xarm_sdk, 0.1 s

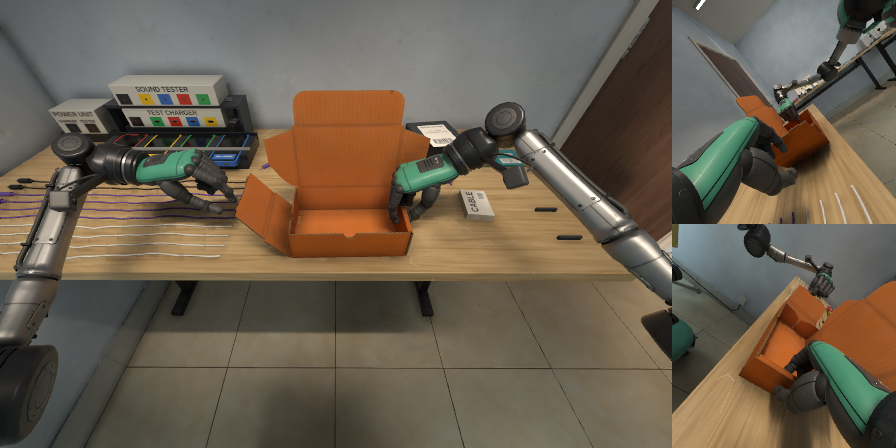R 564 -127 840, -1 13 -99, 1 99 13, 0, tips 15 36 123, 16 56 124, 7 45 62, -10 43 56, -22 42 51. L 560 208 884, 1 -63 -78, -2 78 -63, 14, tips 15 -26 124, 15 -68 125, 6 -44 74, -10 -40 66, -22 -39 60. Base. Head 0 31. Camera 195 0 1196, 71 0 -71, 0 -100 0
right.set_servo_cartesian([564.3, -127.3, 839.9, 172.4, -0.4, 179.6])
right.set_gripper_position(0)
right.move_thumb(15.2, 36.4, 123.2)
right.move_index(16.1, 56.4, 124.2)
right.move_middle(6.9, 44.9, 62.3)
right.move_ring(-10.3, 42.8, 55.9)
right.move_little(-22.2, 41.5, 50.7)
left.set_servo_cartesian([560.4, 207.6, 883.6, -141.3, -0.3, -178.7])
left.set_gripper_position(127)
left.move_thumb(15.0, -26.3, 124.1)
left.move_index(15.3, -67.6, 124.9)
left.move_middle(6.1, -43.5, 74.0)
left.move_ring(-9.8, -40.3, 66.3)
left.move_little(-21.6, -39.3, 59.9)
base.move(0.0, 0.0, 0.0)
head.move(0.1, 31.0)

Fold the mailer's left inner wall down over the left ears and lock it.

right.set_servo_cartesian([564.4, -126.4, 837.3, 172.4, -0.5, 179.7])
right.move_thumb(16.0, 44.3, 120.9)
right.move_index(17.1, 48.7, 121.4)
right.move_middle(6.8, 44.8, 63.0)
right.move_ring(-10.7, 43.1, 56.6)
right.move_little(-21.5, 41.5, 51.5)
left.set_servo_cartesian([560.6, 204.7, 882.1, -141.6, -0.5, -178.8])
left.set_gripper_position(130)
left.move_thumb(14.8, -26.2, 124.1)
left.move_index(15.1, -67.4, 124.8)
left.move_middle(6.6, -43.7, 74.3)
left.move_ring(-9.9, -40.2, 66.4)
left.move_little(-21.4, -39.4, 59.9)
